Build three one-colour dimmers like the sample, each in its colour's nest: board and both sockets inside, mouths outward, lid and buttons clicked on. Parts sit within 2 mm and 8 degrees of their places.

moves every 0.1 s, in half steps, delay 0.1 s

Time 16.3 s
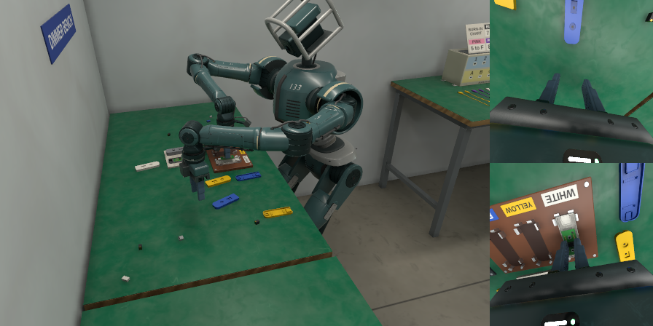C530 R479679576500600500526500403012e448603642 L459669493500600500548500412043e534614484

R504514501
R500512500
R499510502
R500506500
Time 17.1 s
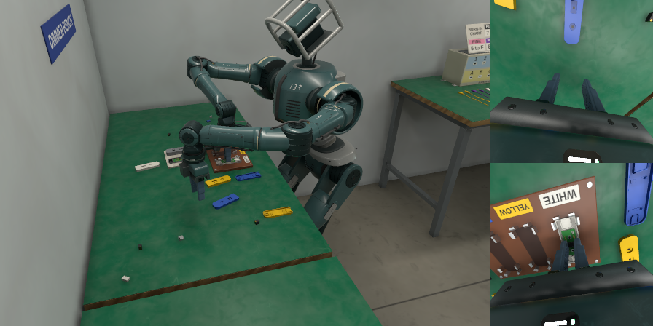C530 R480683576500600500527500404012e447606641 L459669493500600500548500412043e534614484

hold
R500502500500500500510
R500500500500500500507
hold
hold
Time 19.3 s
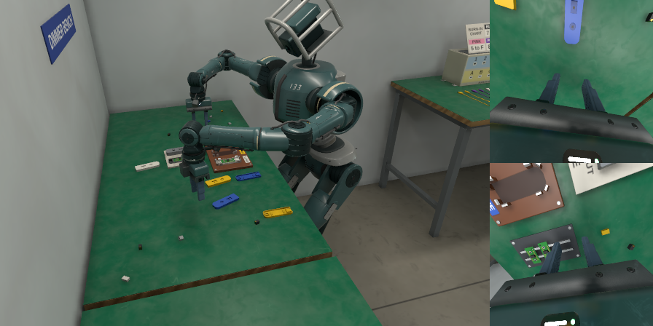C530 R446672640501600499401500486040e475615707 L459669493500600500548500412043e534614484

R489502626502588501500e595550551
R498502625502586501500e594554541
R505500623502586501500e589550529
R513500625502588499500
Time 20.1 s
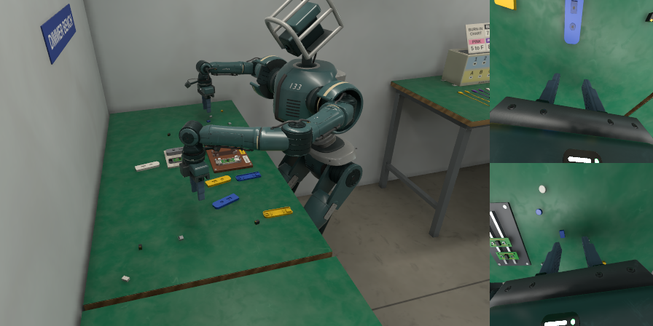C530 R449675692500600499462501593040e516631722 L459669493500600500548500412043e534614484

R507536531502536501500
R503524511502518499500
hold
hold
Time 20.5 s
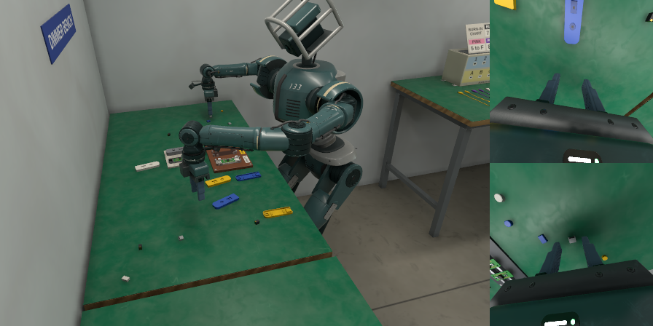C530 R451681699500600500486500599040e522631722 L459669493500600500548500412043e534614484

hold
R496510501500502500484
R495520503
R495522503
R498516499
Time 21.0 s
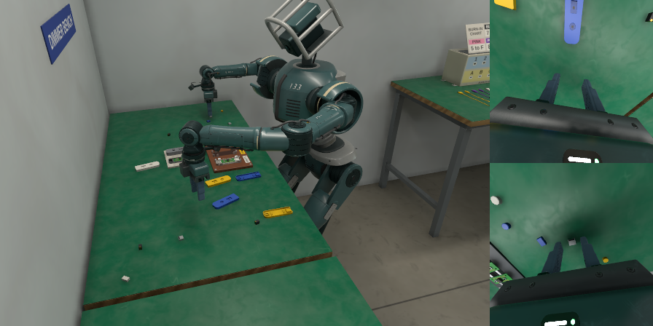C530 R450683699500600500487500599030e522631722 L459669493500600500548500412043e534614484

R500510500
R500508500e504510499
Re502512499
hold
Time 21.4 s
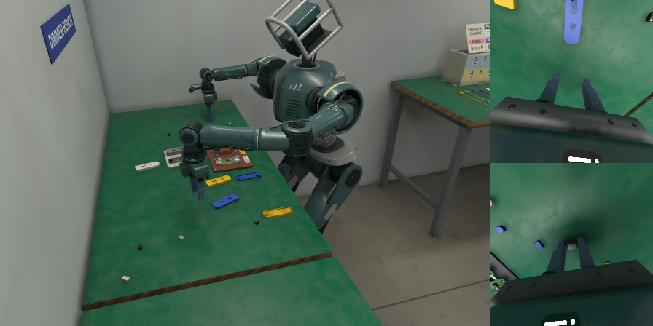C530 R450686699500600500487500599024e522632722 L459669493500600500548500412043e534614484

hold
R500500500500502500485
R500500500
hold
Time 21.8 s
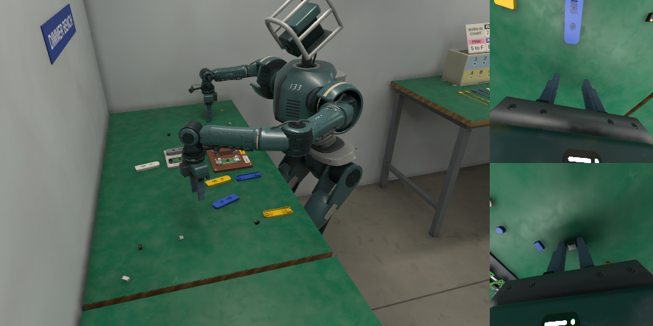C530 R450686699500600500488500599018e522633722 L459669493500600500548500412043e534614484

hold
hold
R500500500500498500494
hold
hold
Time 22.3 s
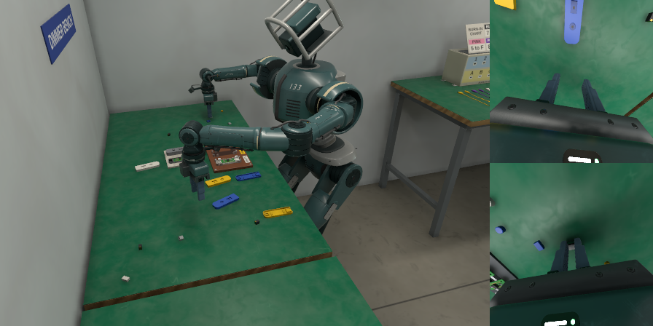C530 R450686699500600500487500599013e522632722 L459669493500600500548500412043e534614484

R499480498
R497460491
R488442463
R479436431500498500500
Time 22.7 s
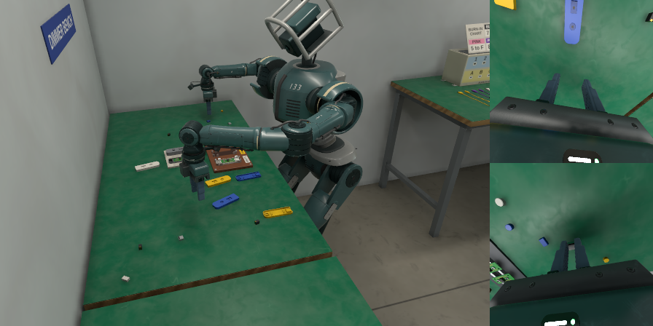C530 R449680698500600500487500599013e521632722 L459669493500600500548500412043e534614484

R473456402e425486492
R472486385500498500500
R479498375499496502500
R488500373498496501500
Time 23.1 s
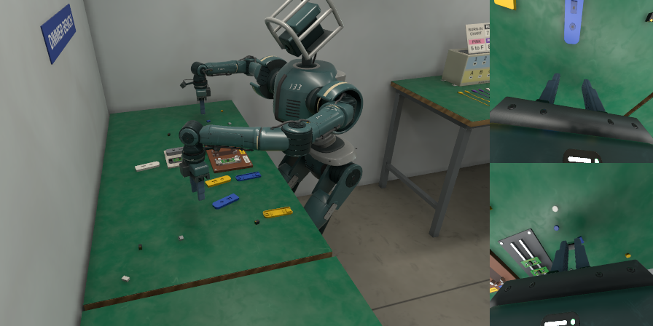C530 R444673675500600501485499599013e506628721 L459669493500600500548500412043e534614484

R498500374498496499500
R504500374
R515500373498496499500
R523500375498496501500
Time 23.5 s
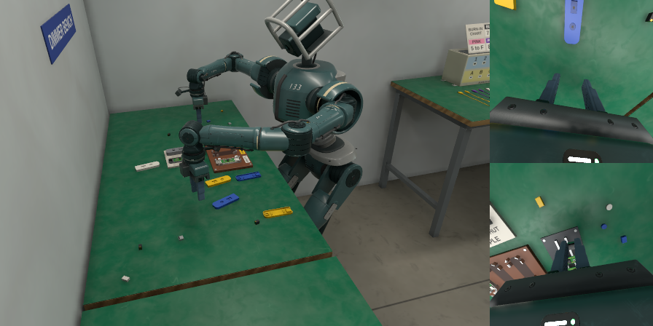C530 R444673647500600500482500598013e485620713 L459669493500600500548500412043e534614484

R533500376498496501500e415466427
R540500380e419464415
R550500381500496500500e422466406
R557500388498496499500e433468396
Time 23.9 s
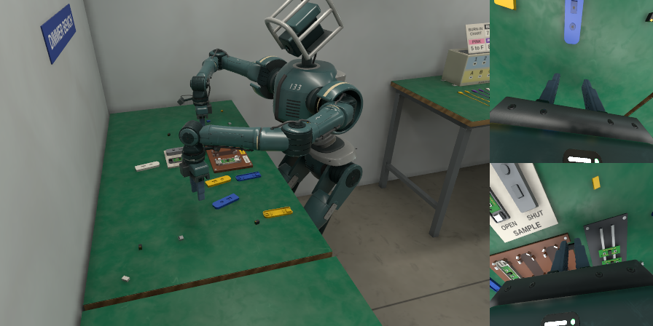C530 R452673620500600501480499598013e466612697 L459669493500600500548500412043e534614484

R564500392
R573500397498496499500
R582500401
R588500407498496499500
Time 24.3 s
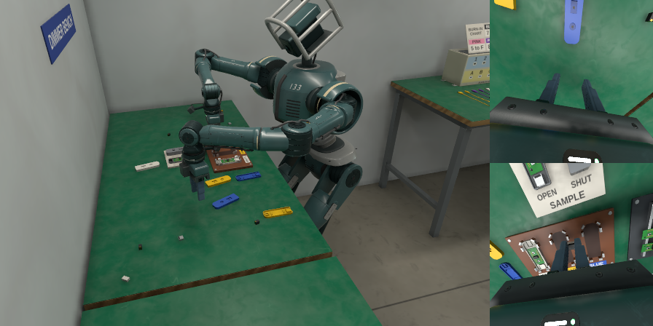C530 R467673597500600500477499597013e452606673 L459669493500600500548500412043e534614484

R589508418e482488378
R586516430498498499500e493494385
R560526453498498499500e499506418
R530532478498498499500
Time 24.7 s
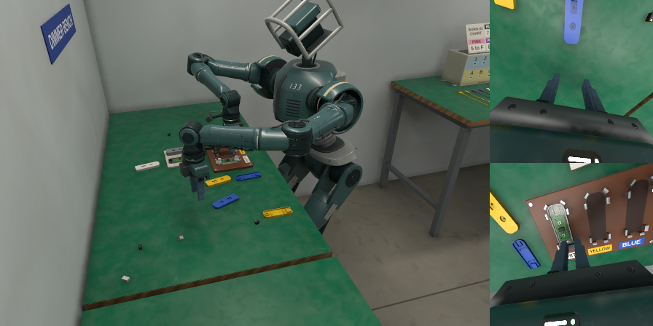C530 R486675580500600500475500597013e447603645 L459669493500600500548500412043e534614484

R511522493
hold
hold
hold
R498506499
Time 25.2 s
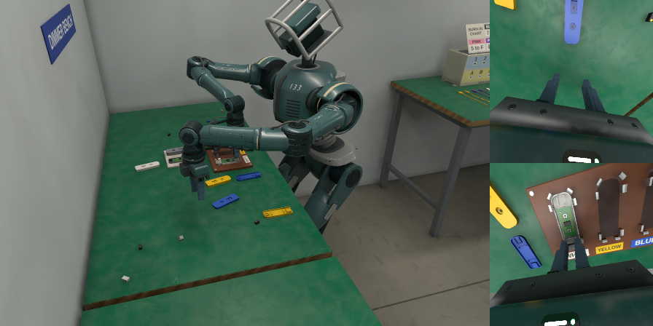C530 R488679578500600500474500597013e447606639 L459669493500600500548500412043e534614484

R500510500
R500512500
R500510500
R500508500
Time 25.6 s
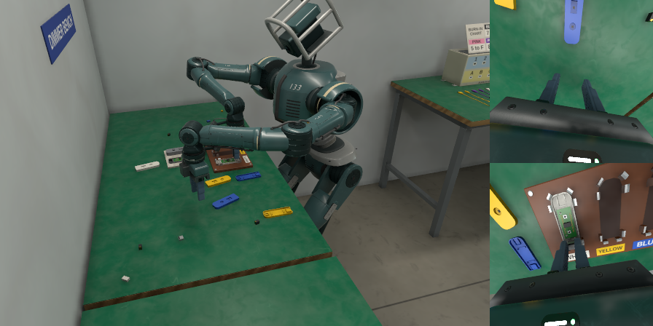C530 R488681578500600500474500597013e447607639 L459669493500600500548500412043e534614484

R500506500
R500506500
R500506500
hold
hold
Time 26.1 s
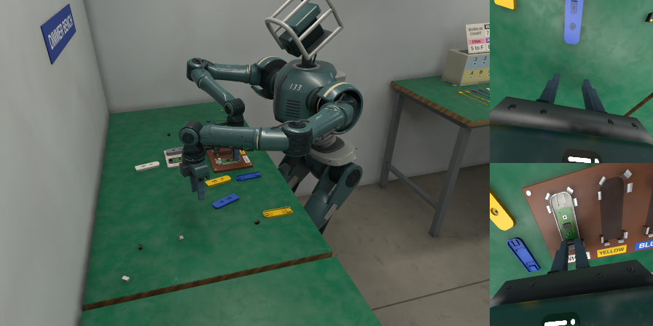C530 R488682578500600499474500597013e447607639 L459669493500600500548500412043e534614484

R499502502
R498498501
R498496501
R500494500
hold
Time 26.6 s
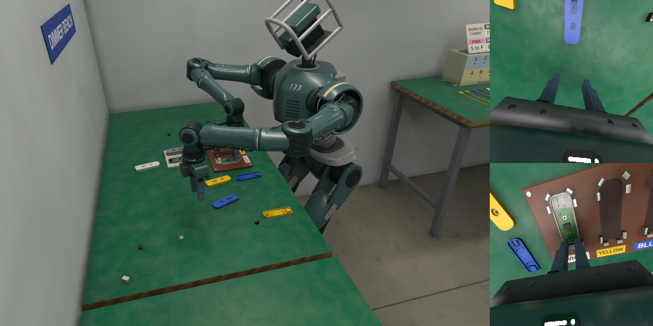C530 R488681578500600500474500597013e447607639 L459669493500600500548500412043e534614484

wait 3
R499502502
R499504502
R500506500
hold
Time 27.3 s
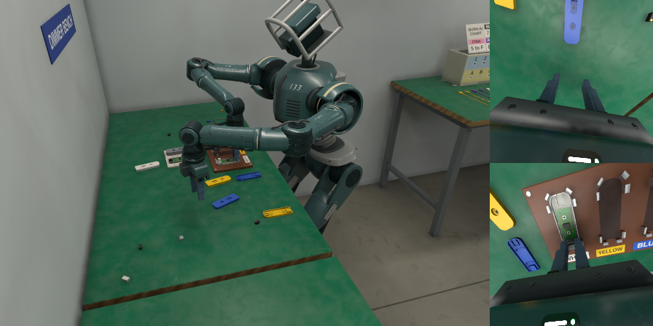C530 R488682579500600500474500597013e447607639 L459669493500600500548500412043e534614484

R500504500
hold
R500504500
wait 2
R500502500502500501510
R500500500500500500504
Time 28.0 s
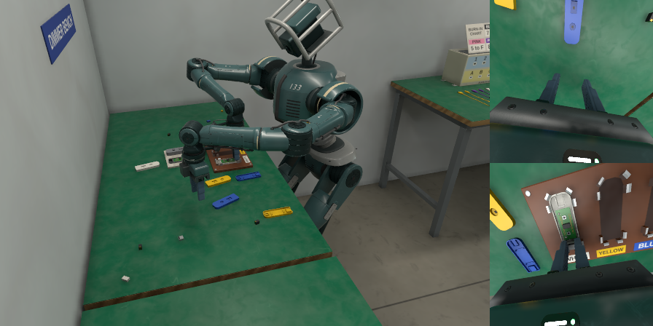C530 R488682579500600500474500597013e447607639 L459669493500600500548500412043e534614484

hold
hold
hold
hold
R498482501
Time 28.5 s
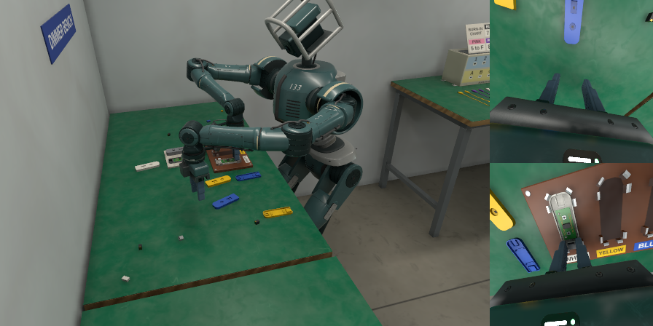C530 R488682579500600500474500597017e447607639 L459669493500600500548500412043e534614484

R492464506500502500517
R464460529500514500500
R433468555500530500500
R414482570500548500500e510496614
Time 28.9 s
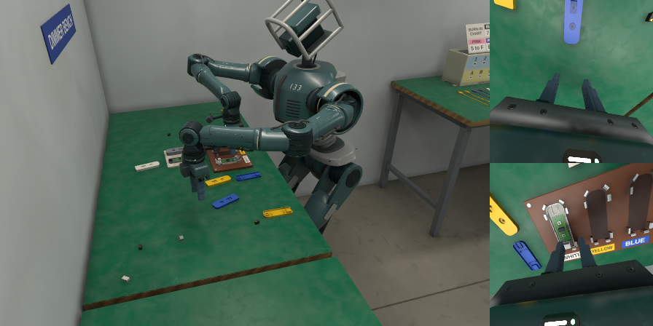C530 R483675583500600499482501598031e447605645 L459669493500600500548500412043e534614484

R409494575500562500500e519500616
R407498574502566501500
R406500576502568499500
R406500576500568500500
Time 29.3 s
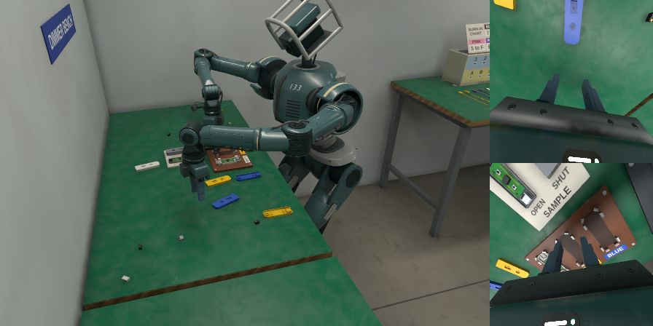C530 R462673599500600500528500596034e451605671 L459669493500600500548500412043e534614484

R409500575500568500500
R406500576502568501500
R407502574502566501500e528508546
R407502572502566501500e524506538
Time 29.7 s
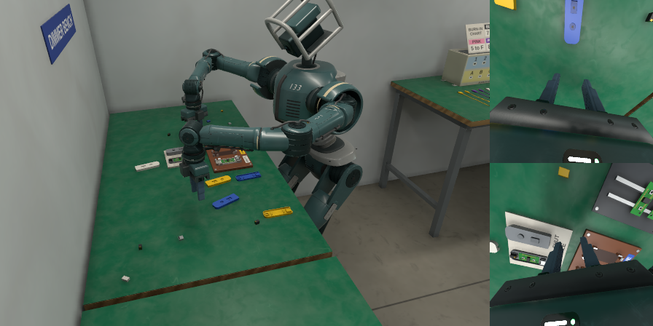C530 R442673616501600500572500569034e459609688 L459669493500600500548500412043e534614484

R407500574499568502500e521506529
R409500575499568502500
R409502573502566501500
R412514572502566501500
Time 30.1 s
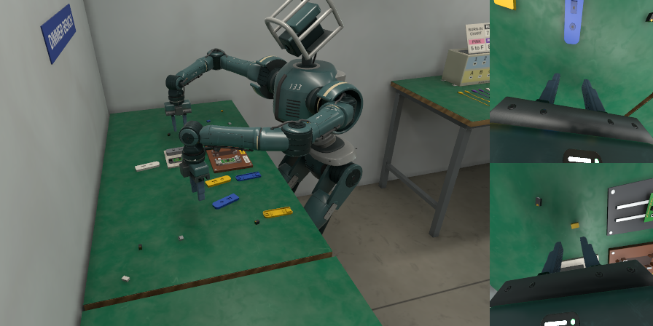C530 R421674633500600499597500524034e464611695 L459669493500600500548500412043e534614484

R418526563502562501500
R443534544501546502500
R470532522501530502500
R489520507499514502500
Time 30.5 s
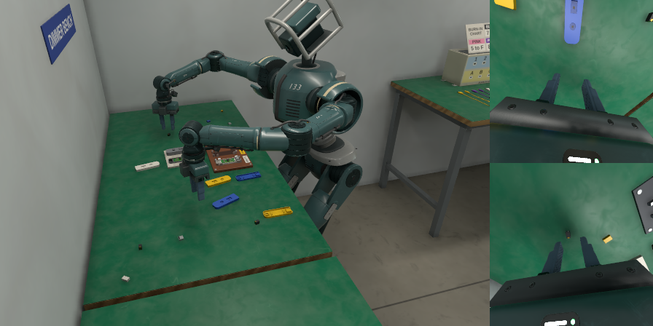C530 R407679645501600500599499483034e463613694 L459669493500600500548500412043e534614484

hold
hold
hold
hold
R499510498500502500485
